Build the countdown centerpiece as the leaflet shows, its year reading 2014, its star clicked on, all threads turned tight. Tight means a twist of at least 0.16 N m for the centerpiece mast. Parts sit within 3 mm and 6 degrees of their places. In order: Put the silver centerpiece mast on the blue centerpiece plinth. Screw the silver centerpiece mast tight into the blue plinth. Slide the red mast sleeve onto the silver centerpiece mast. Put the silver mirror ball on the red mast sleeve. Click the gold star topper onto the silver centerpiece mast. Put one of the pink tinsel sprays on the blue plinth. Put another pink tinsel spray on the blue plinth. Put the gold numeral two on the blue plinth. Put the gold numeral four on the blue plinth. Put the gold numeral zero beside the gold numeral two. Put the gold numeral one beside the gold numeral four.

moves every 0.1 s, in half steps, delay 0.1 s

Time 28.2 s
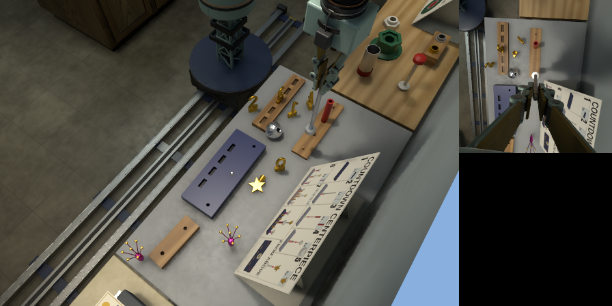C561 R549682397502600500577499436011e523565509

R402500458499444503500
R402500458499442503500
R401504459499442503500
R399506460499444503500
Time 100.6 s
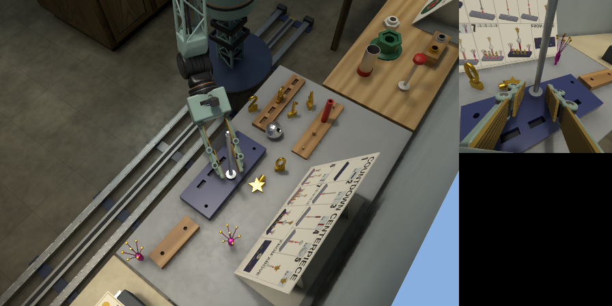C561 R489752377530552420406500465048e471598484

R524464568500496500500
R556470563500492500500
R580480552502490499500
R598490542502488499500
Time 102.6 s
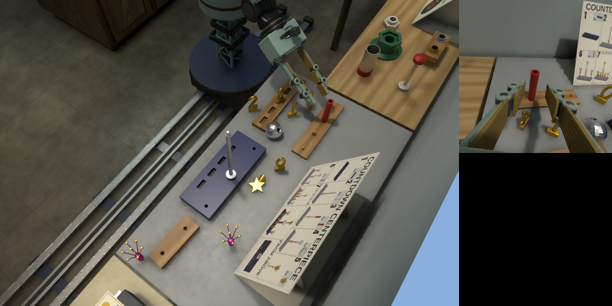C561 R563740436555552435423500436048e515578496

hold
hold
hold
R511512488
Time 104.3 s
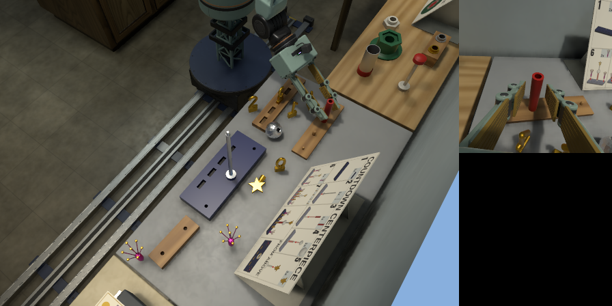C561 R571748426555553435424500435043e522587492

R500500500500500500463
hold
R500500500
hold
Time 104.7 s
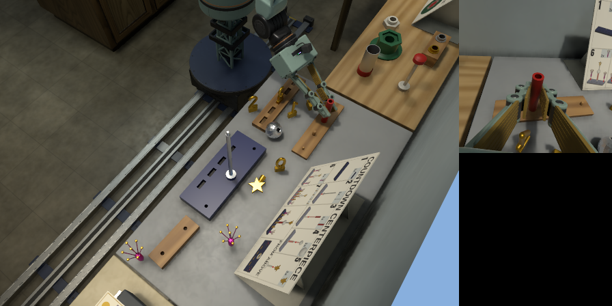C561 R571748427555553435424500435020e522586492

hold
R500476500
R499448498
R493422498500500500500
R484412491
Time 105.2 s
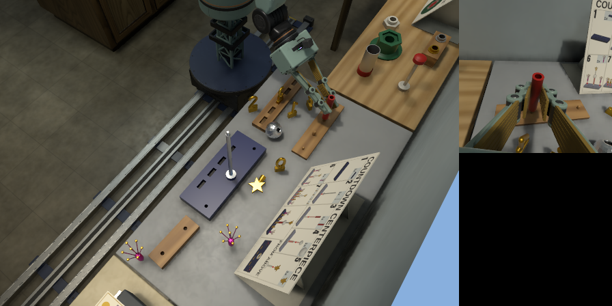C561 R571741426555552435424500435020e522582495

R467412478500502500500
R449420463500504500500
R435430453500506500500
R428438453500508500500
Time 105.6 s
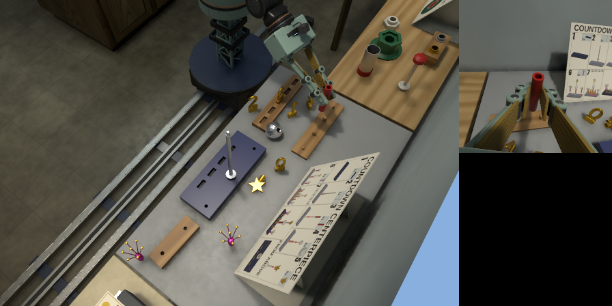C561 R563723421554552434422500437020e514566506

R426442452500510500500
R424444448500512500500
R425444450498512501500
R427444450498512501500
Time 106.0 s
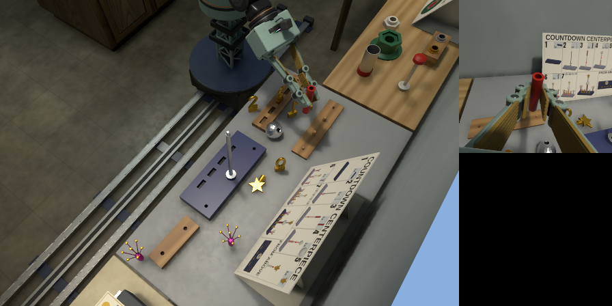C561 R547711410550553431419501442020e503558512

R425444450498512501500
R425444450498512501500
R425444450498512501500
R425444450500514500500
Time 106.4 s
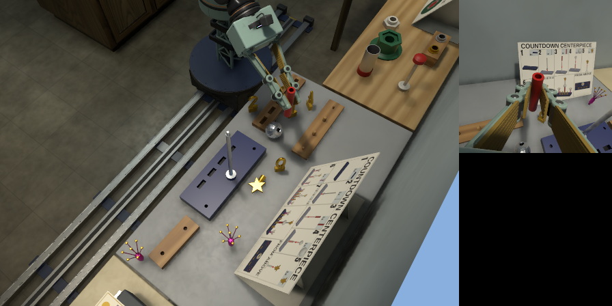C561 R530699399545552427415500448020e494552518

R425444450500512500500
R425444450498512501500
R425446450498512501500
R425444450498512501500
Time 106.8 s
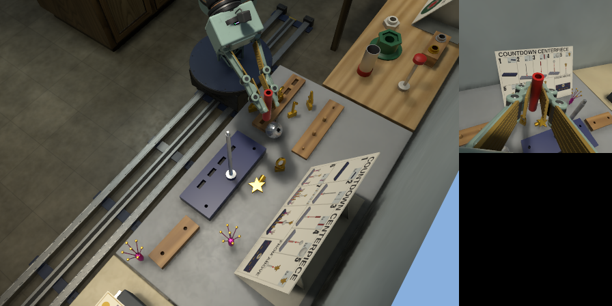C561 R512686387538553424410501455020e485547523

R425442450498510501500
R425450450499510503500
R433464454498508501500
R442478461498508501500
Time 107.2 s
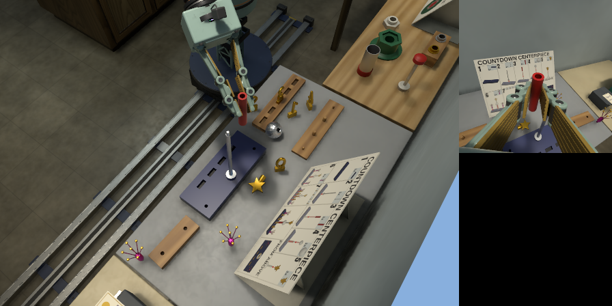C561 R498676378534553422408501460020e481546525

R460500472
R478514485
R491514493
hold
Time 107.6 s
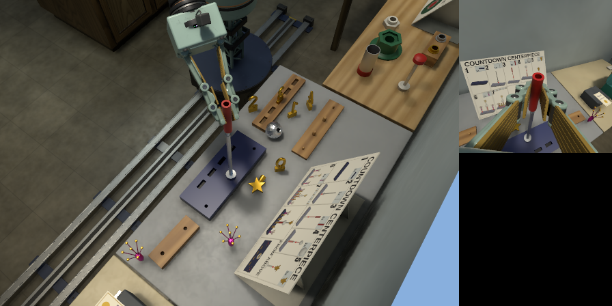C561 R490676373532553421407501462020e477549523

hold
R500500500
hold
hold
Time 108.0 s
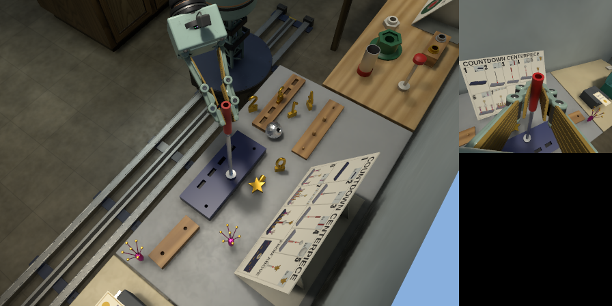C561 R491677373532553421407500463020e477549522

hold
R500504500
R500508500
R500510500
R500512500
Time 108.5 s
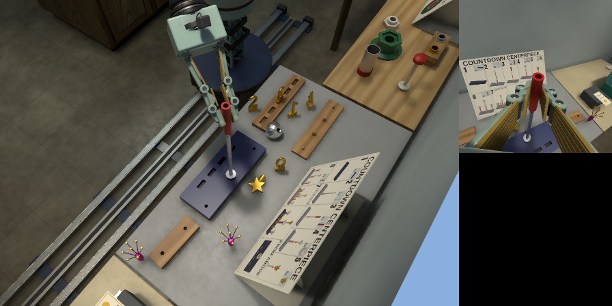C561 R490677373532553421407500463020e477549522

R500512500
R500512500
R500510500
R500510500
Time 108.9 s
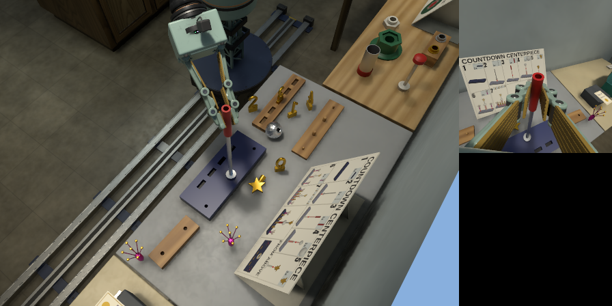C561 R490680373532553421407500463020e477551520

R500510500
R500508500
hold
hold
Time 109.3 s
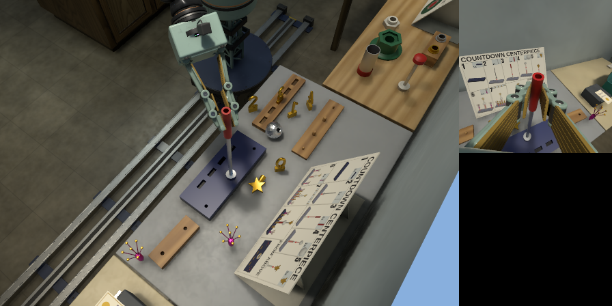C561 R490682373532553421407500463020e476552519

R500502500
R500516500
R500534500
R500554500498500501500
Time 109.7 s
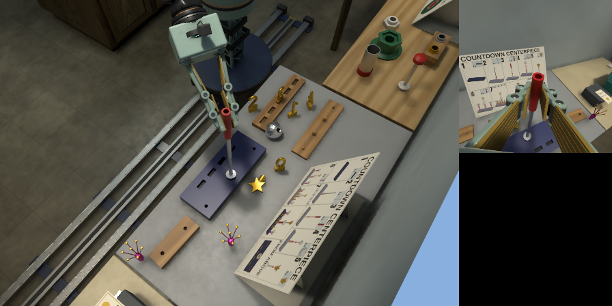C561 R490684373532553421407500463020e476553517

R500566500
R500572500
R500574500
R498574501
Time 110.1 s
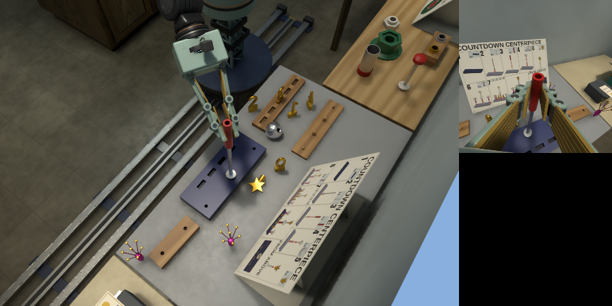C561 R490697373532552421407500463020e475559511

R498572501
R500572500
R500574500
R500574500
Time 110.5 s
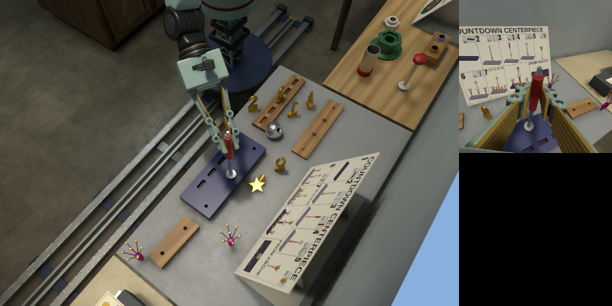C561 R490712373532552421407500463020e474569503

R500572500
R500570500
R500566500
R498554501
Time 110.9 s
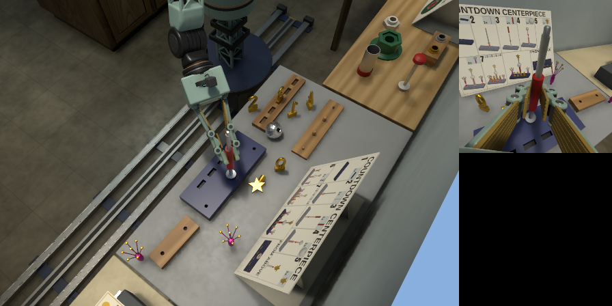C561 R490730373532552421407500463020e472582493

R500542500
R500530500
R500522500
R500512500
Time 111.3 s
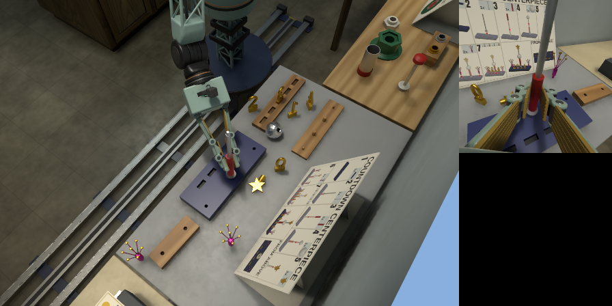C561 R490738373532552421407500463020e472587490

hold
hold
R500500500500500500516
hold
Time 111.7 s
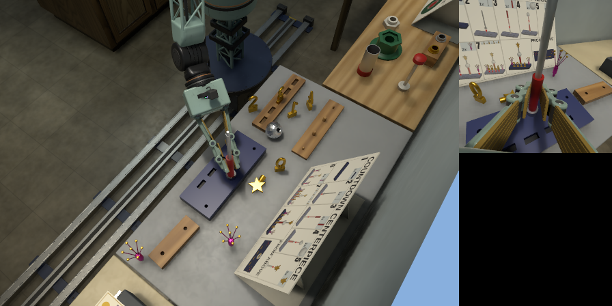C561 R490739373532553421407500463020e472588489

hold
hold
hold
hold
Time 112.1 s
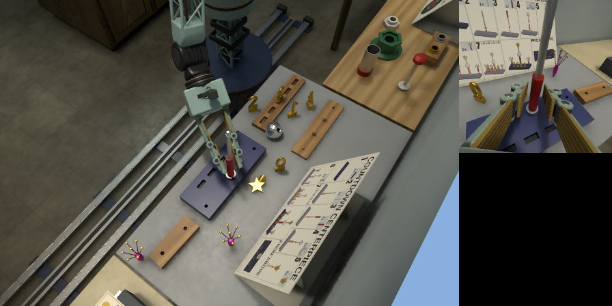C561 R490739373532552421407500463036e472588489

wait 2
R491488518500500500540
R486476539500500500540
R484466563500498500540
R493470575502496499540
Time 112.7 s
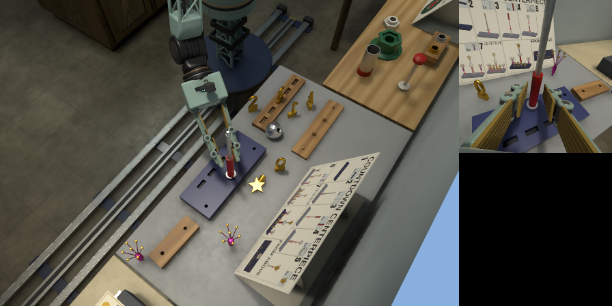C561 R488736378531552421407500463042e470585492

R509486586503488501534
R528504590504478501500
R542522587506470500500
R548526587509466501500
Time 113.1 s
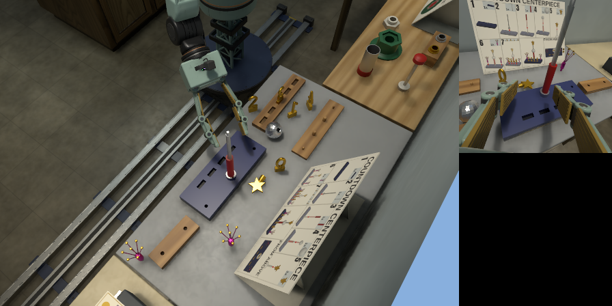C561 R491734397538554425411499454083e467577498

R551530584509464501500
R553532583509464501500
R555536578507466502500
R560536572507468502500
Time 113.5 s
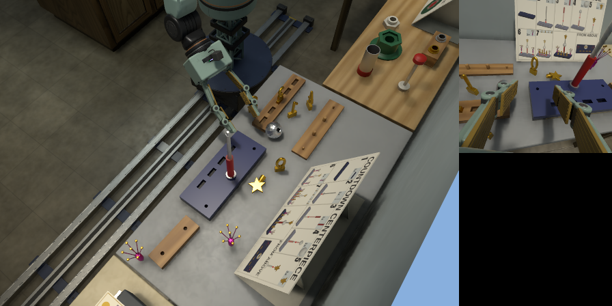C561 R504742417554559439426499433083e465578498

R554536555506476500500
R547536536506484498500
R538532516504490499500
R528524501
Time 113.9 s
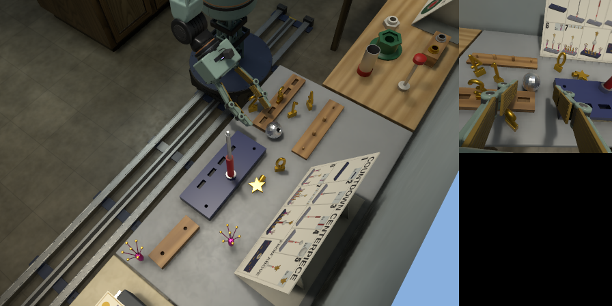C561 R513748425560560447434500425083e467581495

R516512497
hold
hold
hold
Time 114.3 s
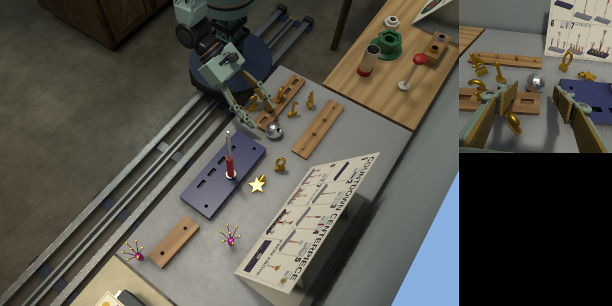C561 R516750425561561448435501424083e469584493

R510512492
R519522483
R527530475
R530526477
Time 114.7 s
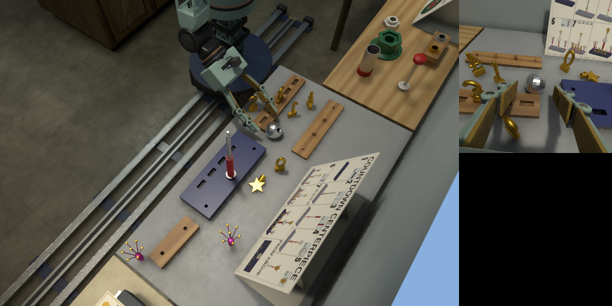C561 R518754422561561449435501424083e470586491

R528526477501500502500
R523524481
R516516486
R511510490
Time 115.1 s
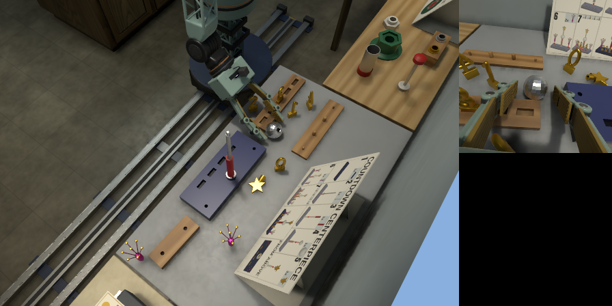C561 R524759417561561450435502424083e476592486

R506506494
R504504499
hold
R500500500
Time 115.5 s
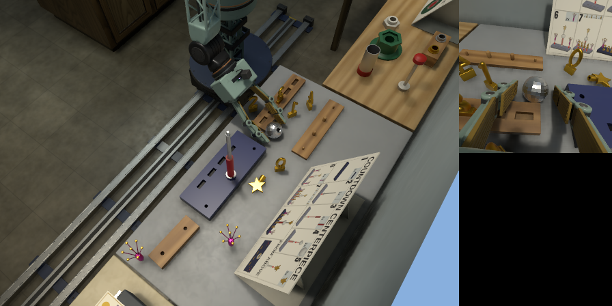C561 R525760417561561449435501424083e477593486

hold
hold
R500500500500500500460
R500500500500500500460
R500500500500500500460
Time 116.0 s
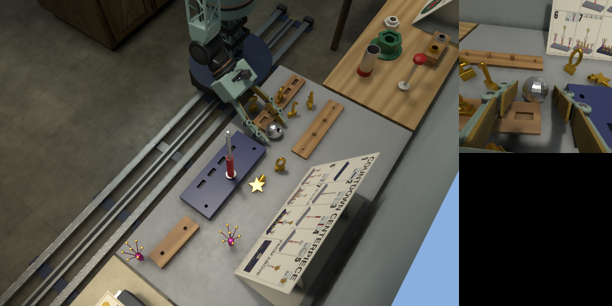C561 R525760416560561449435501424070e477593486

R500500500500500500460
R500500500500500500460
R500500500500500500490
R500500500500500500490
R500500500500500500490
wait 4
R496476499
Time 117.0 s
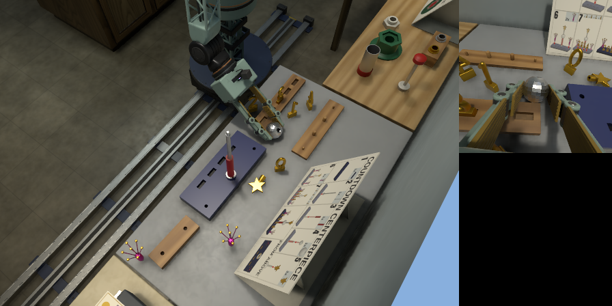C561 R525760416560561449435501424054e477593486

R489452500496498501500
R474432499482490510500
R461428493469480520500
R453432493461476522500
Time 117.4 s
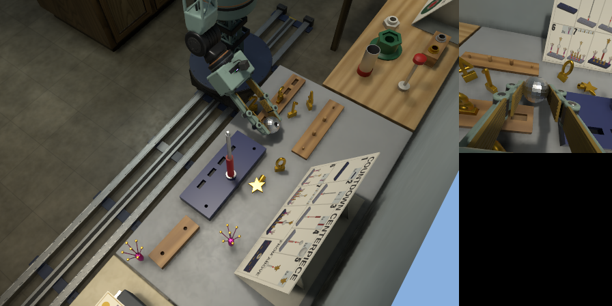C561 R521750416559560446439490422054e476586490

R451440494460474525500
R452448491458476526500
R455452493459476527500
R455456493459478527500
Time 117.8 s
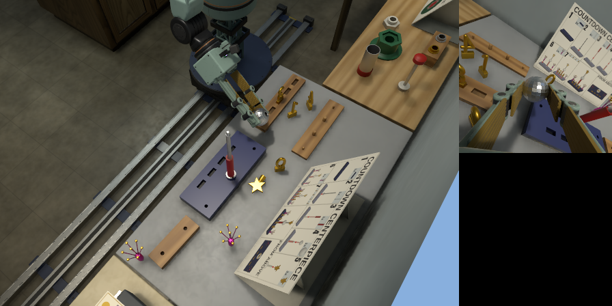C561 R511737415559555440460456420054e469578497

R457458494461478529500
R459460491461478529500
R464460489460478531500
R466458487460480531500
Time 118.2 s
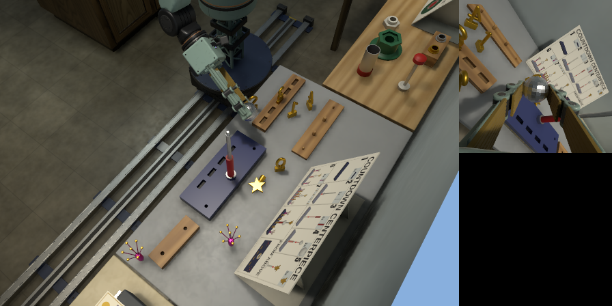C561 R502728413558549435486427433054e462574501

R469458485460482531500
R472460482460482531500
R474462480461482533500
R476460479461482533500
